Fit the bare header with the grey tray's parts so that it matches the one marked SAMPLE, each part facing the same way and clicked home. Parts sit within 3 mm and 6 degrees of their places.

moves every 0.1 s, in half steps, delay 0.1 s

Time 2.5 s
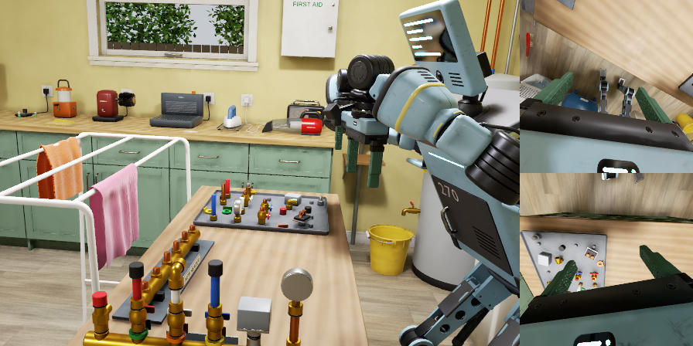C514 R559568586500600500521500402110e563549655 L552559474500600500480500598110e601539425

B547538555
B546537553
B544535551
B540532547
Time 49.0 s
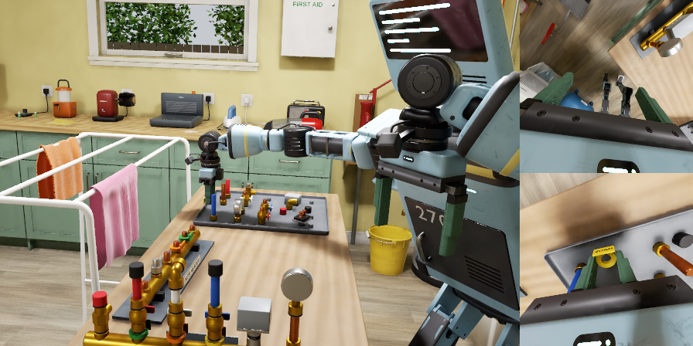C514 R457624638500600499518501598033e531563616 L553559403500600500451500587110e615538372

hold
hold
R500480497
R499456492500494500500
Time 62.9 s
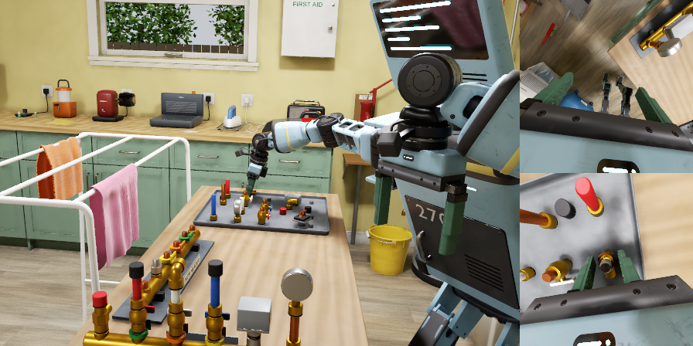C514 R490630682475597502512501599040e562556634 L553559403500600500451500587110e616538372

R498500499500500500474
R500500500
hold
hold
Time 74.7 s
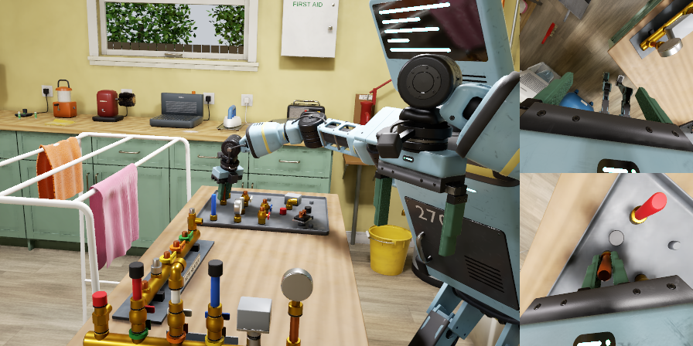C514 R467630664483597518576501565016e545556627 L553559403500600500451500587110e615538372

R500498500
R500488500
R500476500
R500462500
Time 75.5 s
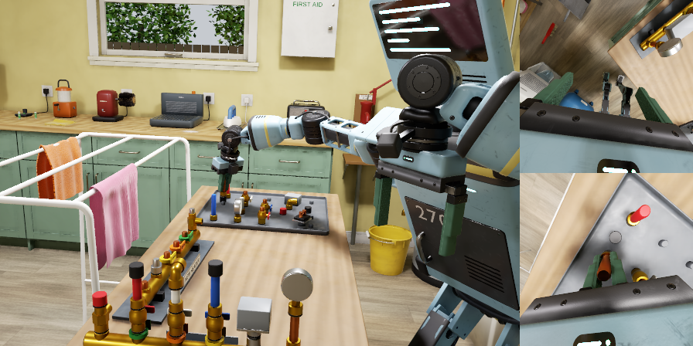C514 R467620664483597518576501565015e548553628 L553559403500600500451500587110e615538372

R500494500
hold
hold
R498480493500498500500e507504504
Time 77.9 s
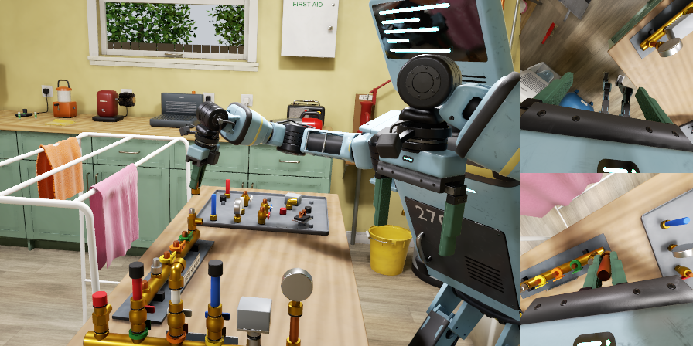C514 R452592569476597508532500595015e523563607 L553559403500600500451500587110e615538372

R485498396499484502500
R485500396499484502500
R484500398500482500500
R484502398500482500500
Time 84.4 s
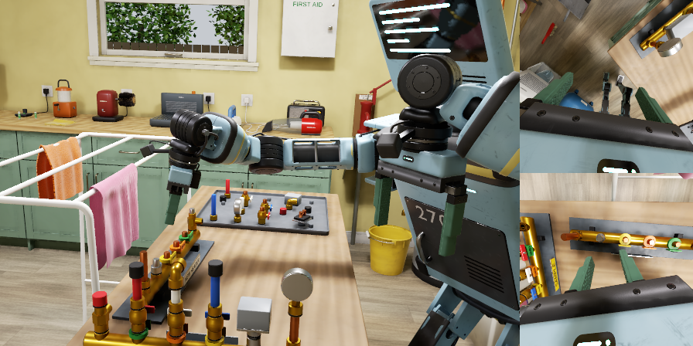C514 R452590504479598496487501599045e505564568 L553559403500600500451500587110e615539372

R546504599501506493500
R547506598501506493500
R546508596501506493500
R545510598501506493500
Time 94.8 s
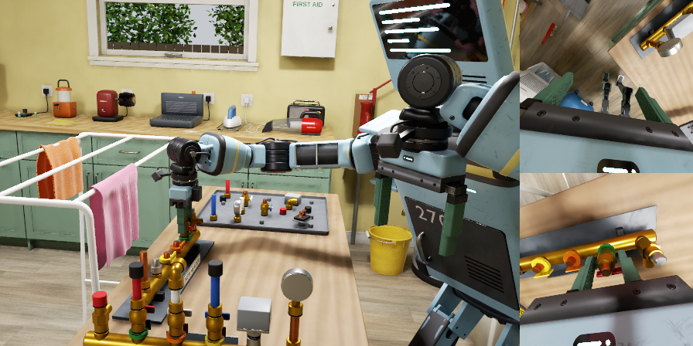C514 R450615545500600499515501599041e513572589 L553559403500600500451500587110e615538372

R500472500
R502452501
R502438507
R507434522
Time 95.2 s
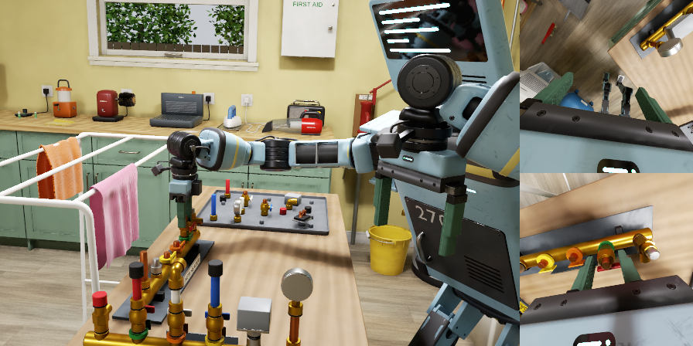C514 R451607546500600499515501599041e512568589 L553559403500600500451500587110e615538372

R516444546
R523460568500500500504
R528474586
R530486593
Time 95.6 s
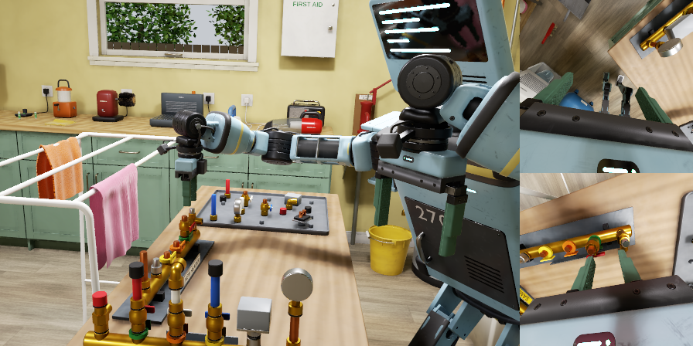C514 R454596557500600499515501599045e517565600 L553559403500600500451500587110e615538372

R530496596
R532504597
R533508596498498499500
R532510594
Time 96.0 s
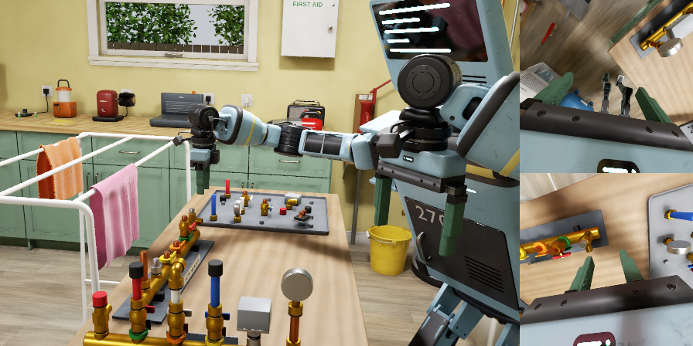C514 R461596579500600499515501599045e529561615 L553559403500600500451500587110e615539372

R530512596
R532516597
R533518596
R532518594500498500500
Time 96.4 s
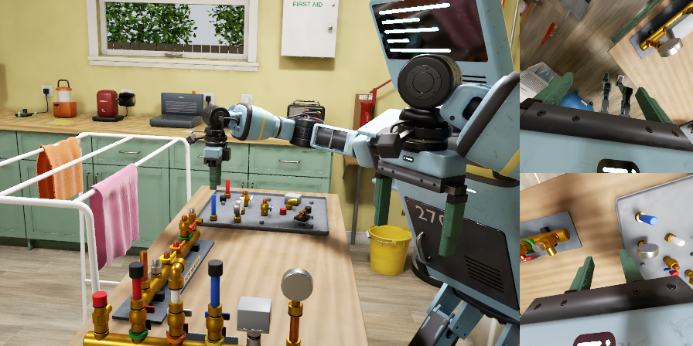C514 R468599600500600499514501599045e542555625 L553559403500600500451500587110e615539372

R532520594
R532522594e548478524
R532524594
R530524593
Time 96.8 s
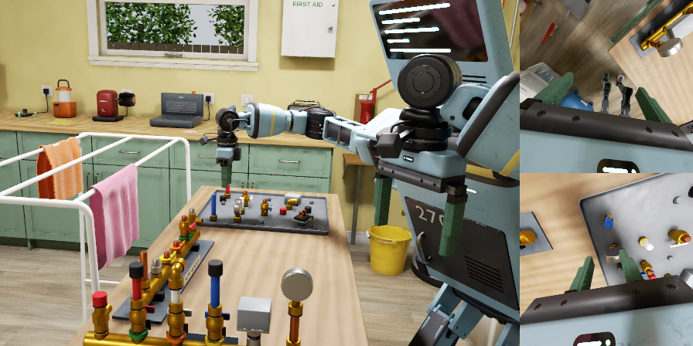C514 R475604621500600499513501599045e553549630 L553559403500600500451500587110e615538372

R530526593503498500500
R530526593
R531528592
R531528589500500500500
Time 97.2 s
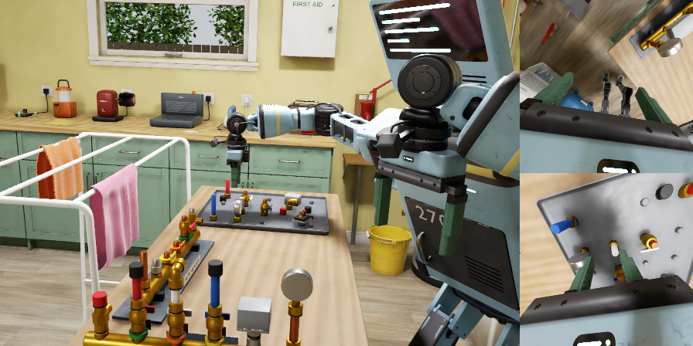C514 R482610641500600499512501599045e558547632 L553559403500600500451500587110e615538372

R526528582
R523524571e500514503
R517522550
R510516531
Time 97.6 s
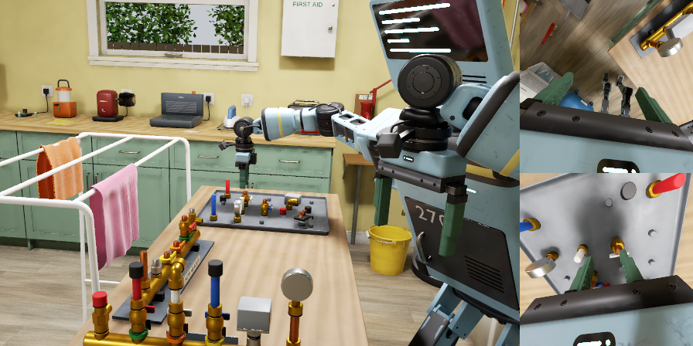C514 R487616658500600499512501599045e559549633 L553559403500600500451500587110e615539372

R505508515
hold
hold
R498516499500498500500
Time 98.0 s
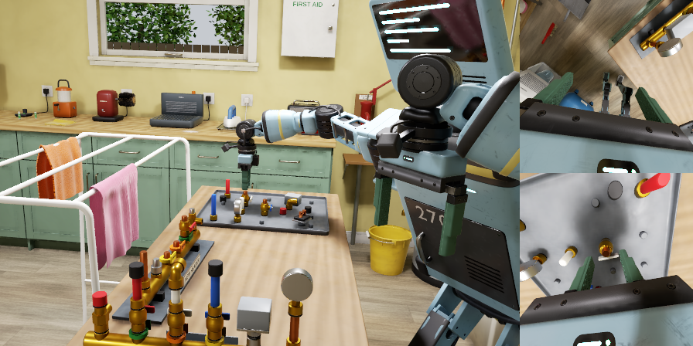C514 R488617661500600499512501599045e559549633 L553559403500600500451500587110e615539372

R498532499
R498544499
R500548500
R500542500
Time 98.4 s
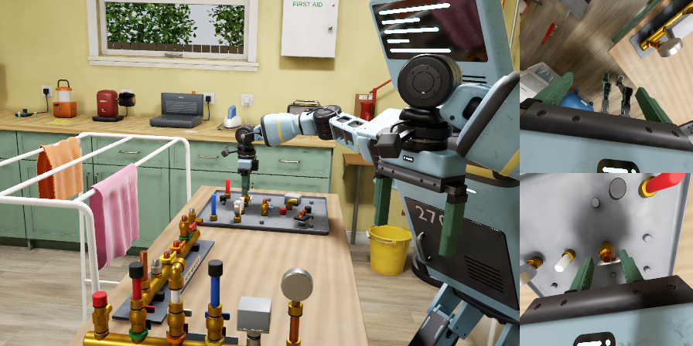C514 R488625661500600499511501599045e557551632 L553559403500600500451500587110e615539372

R500530500
R500516500
R500508500
hold
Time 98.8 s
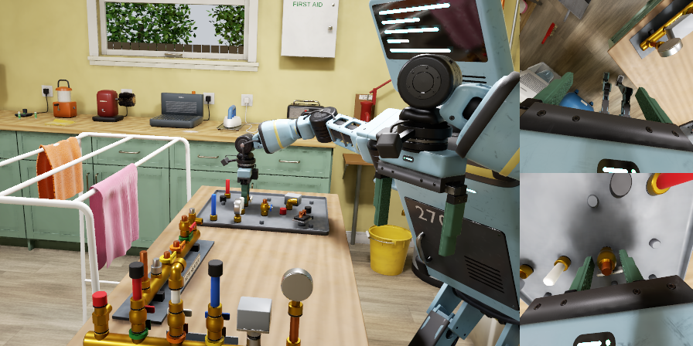C514 R488631661500600499511501599045e555552632 L553559403500600500451500587110e615539372

R500500500
R500500500500500500473
hold
hold
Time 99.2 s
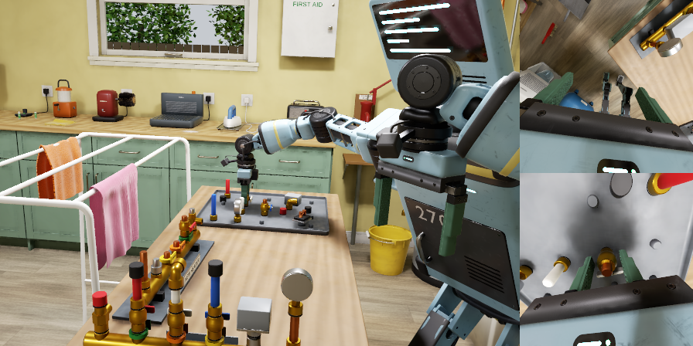C514 R488631661500600499511501599032e555552632 L553559403500600500451500587110e615539372

R500500500
R500498500
R500488500
R500476500
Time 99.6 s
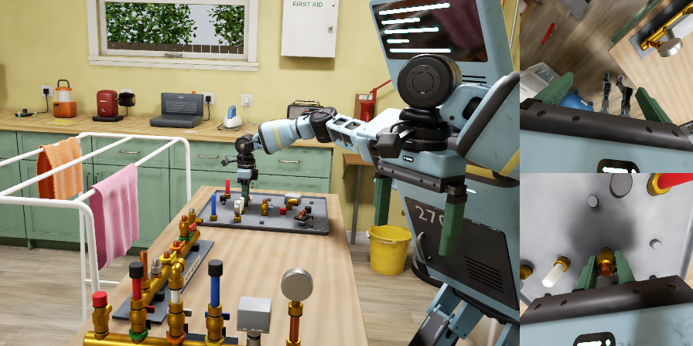C514 R488630661500600499511501599030e555552632 L553559403500600500451500587110e615539372

R500462500
R500454500
R500458500
R500470500
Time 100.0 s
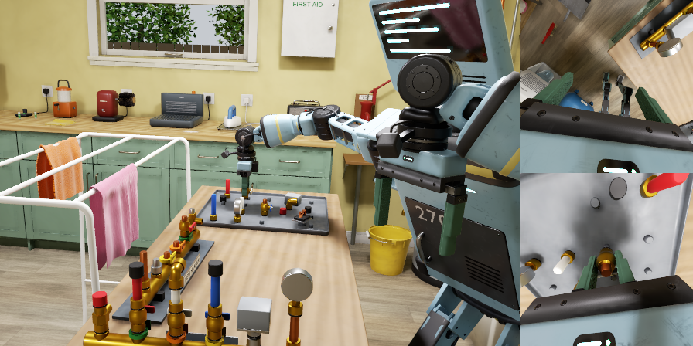C514 R488621661500600499511501599030e558549632 L553559403500600500451500587110e615538372

R500484500
hold
hold
R496484489
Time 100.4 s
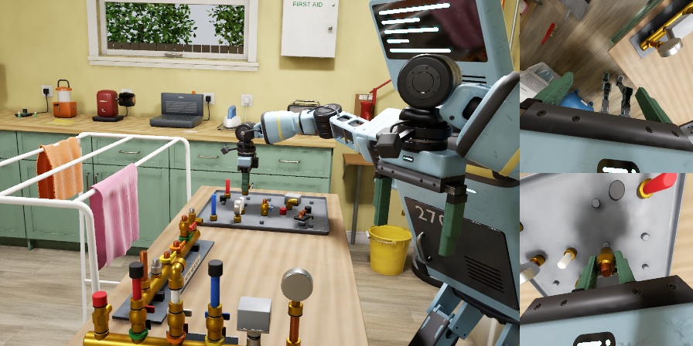C514 R488619661500600499511501599030e558549632 L553559403500600500451500587110e615539372

R493468472
R485458450e510498504
R477456429500502500500e504498501
R473458415
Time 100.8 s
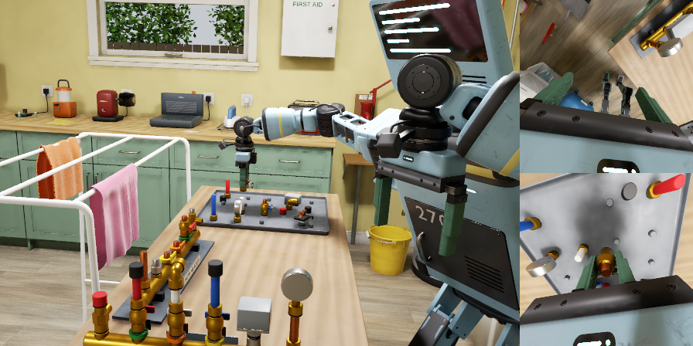C514 R485611651500600499512501599030e559547633 L553559403500600500451500587110e615539372

R474462411
R471464408
R470466407
R471468405
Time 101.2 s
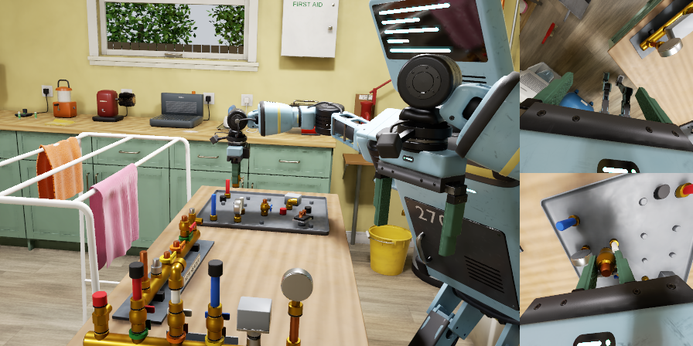C514 R479603630500600499512501599030e556547631 L553559403500600500451500587110e615539372

R471470405
R471474405500502500500
R471476405
R470476404
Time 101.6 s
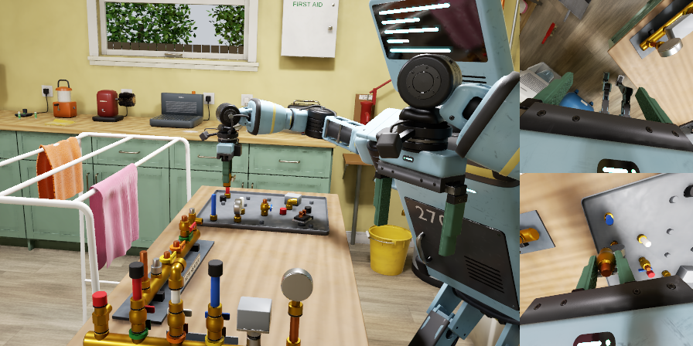C514 R472597610500600500513500599030e547552628 L553559403500600500451500587110e615539372

R471478403
R471480403
R471482403498502499500
R471484403e437522447
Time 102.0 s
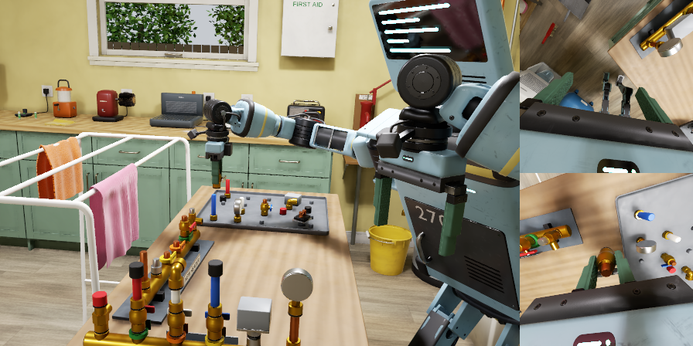C514 R466593588501600499514501599030e533560619 L553559403500600500451500587110e615539372

R470488401e440514442
R470488401e444518437
R471494403e448512435
R471498403e453502435
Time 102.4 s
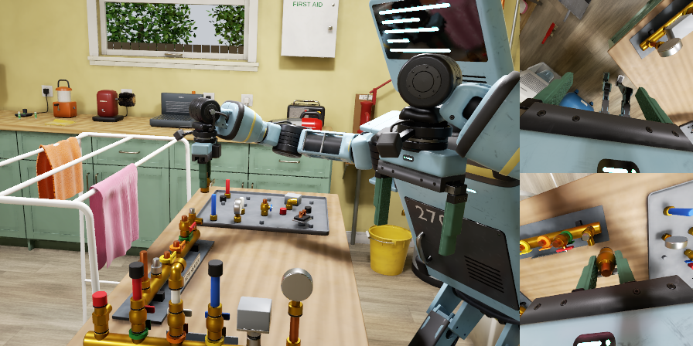C514 R459591566501600499514501599030e521563605 L553559403500600500451500587110e615538372

R471500403499502502500e455492433
R471506403e459492432
R471516405e463486433
R471526408e467492431
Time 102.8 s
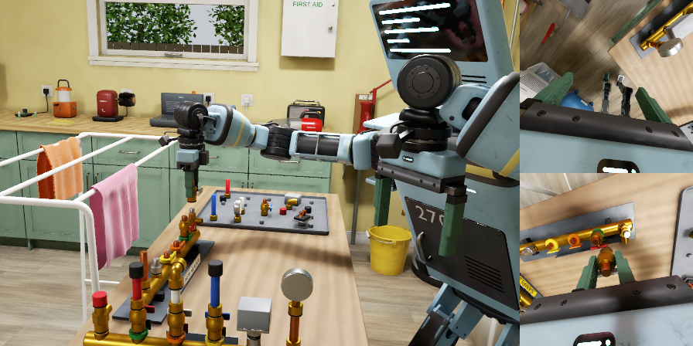C514 R453593545501600499515501599030e512561590 L553559403500600500451500587110e615539372

R475538414
R480554429
R484562451502500501500
R491554474
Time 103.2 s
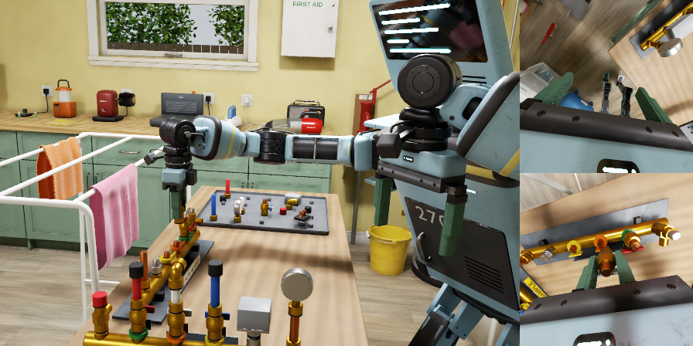C514 R448603529501600499515501599030e507564577 L553559403500600500451500587110e615539372

R498542490
R500522500
hold
R500498500
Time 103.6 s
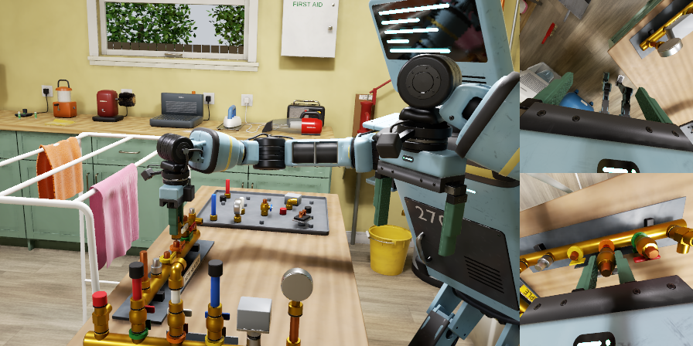C514 R448609528500600499515501599030e507566576 L553559403500600500451500587110e615539372

hold
R500500500
R500504500
R500508500
R500512500
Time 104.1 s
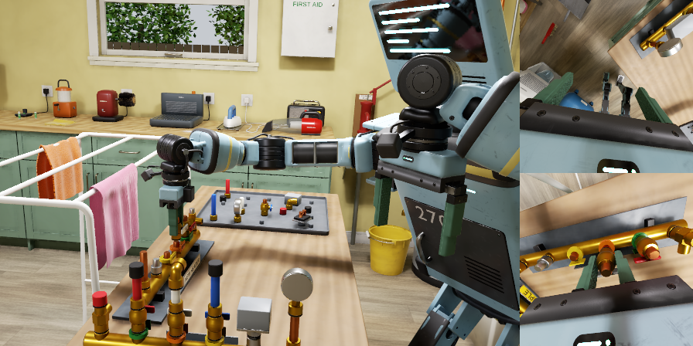C514 R448611528501600499515501599030e507567576 L553559403500600500451500587110e615539372

R500514500
R500516500
R500518500
R500524500
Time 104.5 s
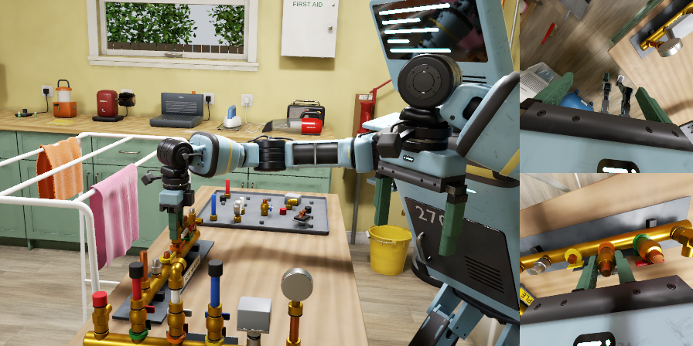C514 R448613528500600499515501599030e507568576 L553559403500600500451500587110e615539372

R500528500
R500530500
R498532499500500497500
hold
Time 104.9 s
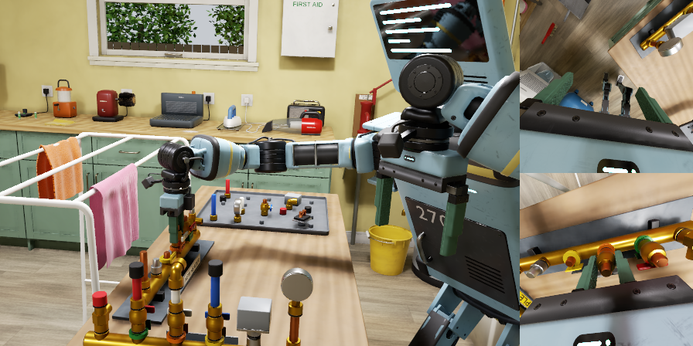C514 R448615528500600499515501599030e507569576 L554559403500600500451500587110e615539372

hold
R500514500
R500506500
R501500498
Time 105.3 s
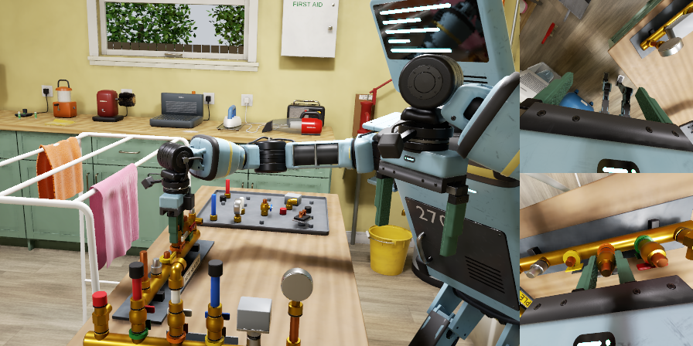C514 R448615528501600499515501599030e507569576 L553559403500600500451500587110e615539372

R500496497
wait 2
R500494497
hold
R500492497
